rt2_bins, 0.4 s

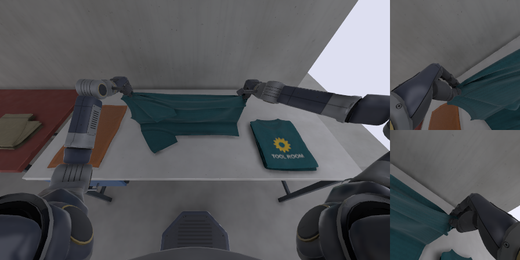R 683 -263 1053, 37 0 -93, 93 0 37, 0, tips 17 38 124, 22 53 127, 2 49 125, -12 47 122, -27 87 110. L 683 340 1068, 38 0 -93, -93 0 -38, 1, tips 16 -37 125, 21 -53 127, 7 -52 126, -13 -49 122, -28 -49 109. Base. Head 0 52. Camera 109 0 1483, 62 0 -78, 0 -100 0

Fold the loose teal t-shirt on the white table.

0 105 128 105 128 125 128 255 128 128 128 128 128 128 128 128 128 128 128 128 128 128 128 105 128 103 128 125 128 255 128 128 128 128 128 128 128 128 128 128 128 128 128 128 128 128 128 128 128 128
